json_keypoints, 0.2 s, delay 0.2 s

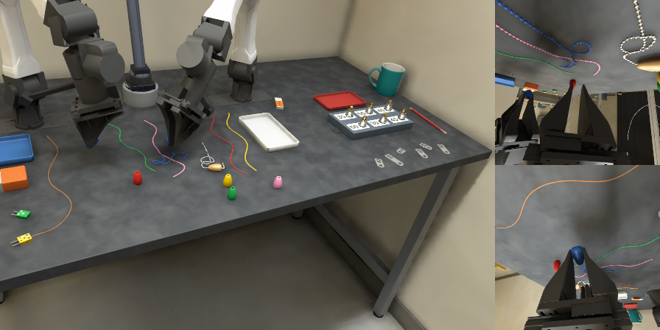R 282 -195 66, 10 22 -97, -98 20 -6, 19. L 329 -14 54, 30 -59 -75, 89 46 0, 15. Camera 1101 -306 582, -69 44 -57, 46 88 12
{"right": {"points": [269.8, -221.4, 182.5, 300.8, -199.0, 67.1, 262.7, -191.3, 65.0]}, "left": {"points": [292.6, 56.4, 143.4, 344.7, -6.2, 53.5, 313.3, -22.5, 53.6]}}

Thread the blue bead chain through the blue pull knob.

{"right": {"points": [264.2, -288.2, 159.9, 311.3, -213.0, 77.0, 275.4, -200.6, 76.6]}, "left": {"points": [291.7, 47.2, 131.0, 342.2, -16.5, 40.9, 310.4, -32.0, 41.1]}}
